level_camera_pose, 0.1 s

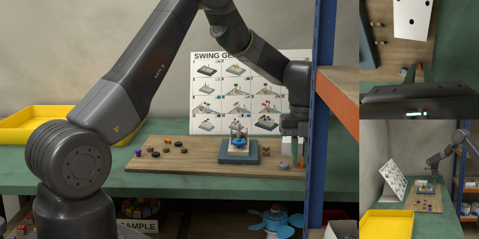R 304 434 1004, 0 100 0, 100 0 -8, 19. Base. Camera 467, -1 30 96, 100 4 0
R576608501500600500600500492019 B500500500

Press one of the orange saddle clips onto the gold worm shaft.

R576608501500600500600500492000
